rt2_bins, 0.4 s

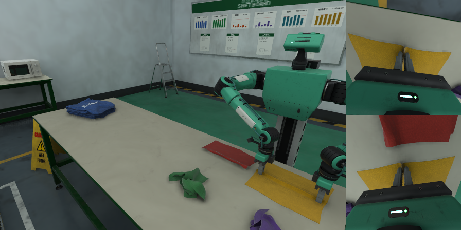R 580 50 814, -1 -1 -100, -100 5 1, 7. L 592 303 813, 0 0 -100, 100 -5 0, 7. Base. Camera 1498 296 1459, -67 -64 -37, -69 72 0

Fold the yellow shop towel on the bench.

0 128 128 133 128 127 128 252 128 127 134 128 129 129 251 128 128 128
